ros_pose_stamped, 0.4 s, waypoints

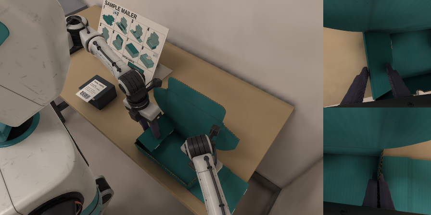R 472 -196 18, 29 3 -96, 10 -99 0, 2. L 395 13 73, 13 -14 -98, 19 -97 17, 45. Base. Camera 144 -365 790, 39 49 -78, 78 -62 0
right_pose: {position: {x: 0.4722, y: -0.1958, z: 0.0178}, orientation: {x: -0.987, y: -0.050, z: -0.150, w: 0.009}}
right_gripper: {position: 0.0022}
left_pose: {position: {x: 0.3953, y: 0.0130, z: 0.0728}, orientation: {x: 0.990, y: 0.100, z: 0.057, w: 0.079}}
left_gripper: {position: 0.0449}
base: {forward: 0.0000, left: 0.0000, turn_left: 0.000}

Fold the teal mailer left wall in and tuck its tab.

right_pose: {position: {x: 0.4715, y: -0.1951, z: 0.0028}, orientation: {x: -0.988, y: -0.057, z: -0.146, w: 0.008}}
right_gripper: {position: 0.0000}
left_pose: {position: {x: 0.3904, y: 0.0133, z: 0.0865}, orientation: {x: 0.964, y: 0.002, z: 0.066, w: 0.257}}
left_gripper: {position: 0.0705}
base: {forward: 0.0000, left: 0.0002, turn_left: 0.001}
